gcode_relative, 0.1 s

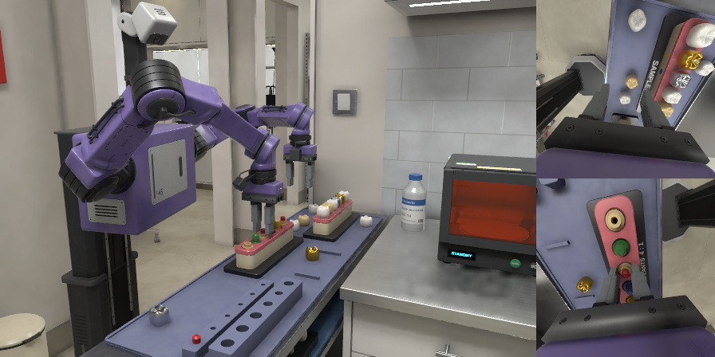R 400 -25 88, 0 0 -100, -98 18 0, 24. L 427 289 138, 0 0 -100, 98 -18 0, 55. Base. Camera 716 -1052 445, -28 94 -21, 96 28 -1

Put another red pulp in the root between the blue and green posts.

T1 G91 G1 X-0.2 Y-0.2 Z0.4 A0.0 B0.0 C0.0 S23.6
